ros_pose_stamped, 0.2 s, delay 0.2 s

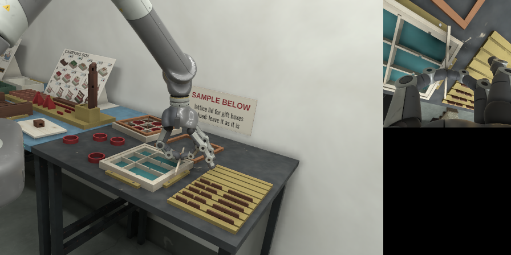R 597 138 55, 10 -6 -99, 82 -56 12, 0, tips 0 -13 158, 30 100 173, 0 9 160, -30 100 174. Camera 175 -613 447, 49 81 -31, 87 -48 11
pose: {position: {x: 0.5974, y: 0.1376, z: 0.0554}, orientation: {x: 0.883, y: 0.465, z: 0.030, w: 0.050}}
gripper: {position: 0.0000}
thumb: {thumb_x: 0.0000, thumb_y: -0.0127, thumb_z: 0.1575}
index: {index_x: 0.0303, index_y: 0.1002, index_z: 0.1732}
middle: {middle_x: 0.0000, middle_y: 0.0085, middle_z: 0.1599}
ring: {ring_x: -0.0303, ring_y: 0.1001, ring_z: 0.1739}

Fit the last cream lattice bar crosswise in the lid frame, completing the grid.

pose: {position: {x: 0.5327, y: 0.1695, z: 0.0527}, orientation: {x: 0.955, y: 0.291, z: 0.017, w: 0.049}}
thumb: {thumb_x: 0.0000, thumb_y: -0.0096, thumb_z: 0.1558}
index: {index_x: 0.0303, index_y: 0.1001, index_z: 0.1733}
middle: {middle_x: 0.0000, middle_y: 0.0046, middle_z: 0.1581}
ring: {ring_x: -0.0303, ring_y: 0.0998, ring_z: 0.1741}
